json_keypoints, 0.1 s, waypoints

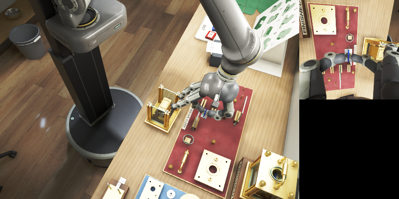R 660 23 188, -6 -22 -97, -96 -26 11, 12, tips 0 -21 158, 30 104 173, 0 15 161, -30 97 175. Base. Camera 799 -410 885, -38 41 -83, 75 66 -1
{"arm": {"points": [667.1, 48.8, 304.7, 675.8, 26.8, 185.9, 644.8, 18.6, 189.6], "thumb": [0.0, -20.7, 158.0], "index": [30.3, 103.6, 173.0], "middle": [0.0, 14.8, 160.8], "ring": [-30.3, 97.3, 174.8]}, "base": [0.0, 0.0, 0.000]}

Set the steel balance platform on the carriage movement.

{"arm": {"points": [615.4, 43.7, 310.3, 619.0, 21.1, 192.0, 599.7, 16.3, 194.1], "thumb": [0.0, -15.4, 155.4], "index": [30.3, 108.2, 170.0], "middle": [0.0, 8.2, 157.7], "ring": [-30.3, 95.6, 175.3]}, "base": [0.4, 0.0, 0.000]}
